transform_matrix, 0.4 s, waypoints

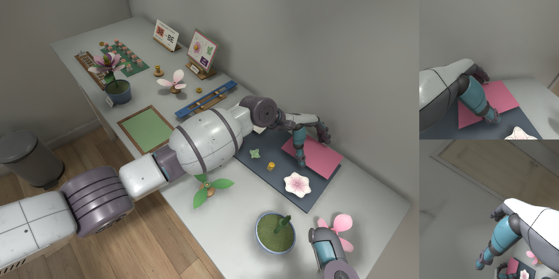R 706 39 1286, 70 71 7, 71 -71 2, 119, tips 21 -14 152, 30 130 154, 6 130 155. L 1036 303 901, 24 -58 -78, -96 -24 -12, 103, tips 22 3 154, 30 -119 155, 6 -122 155. Camera 557 100 1473, 28 54 -79, 89 -45 1
right matrix: -0.061 0.708 0.704 0.706 -0.039 -0.707 0.707 0.039 0.997 0.016 0.070 1.286; gripper: 0.119; thumb: 0.021 -0.014 0.152; index: 0.030 0.130 0.154; middle: 0.006 0.130 0.155
left matrix: 0.119 -0.963 0.240 1.036 -0.777 -0.241 -0.582 0.303 0.618 -0.118 -0.777 0.901; gripper: 0.103; thumb: 0.022 0.003 0.154; index: 0.030 -0.119 0.155; middle: 0.006 -0.122 0.155

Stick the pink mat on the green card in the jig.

right matrix: -0.060 0.708 0.704 0.706 -0.038 -0.706 0.707 0.039 0.997 0.016 0.070 1.286
left matrix: 0.123 -0.964 0.234 1.022 -0.775 -0.241 -0.584 0.314 0.620 -0.109 -0.777 0.934; gripper: 0.104; thumb: 0.021 0.002 0.154; index: 0.030 -0.119 0.156; middle: 0.006 -0.121 0.154
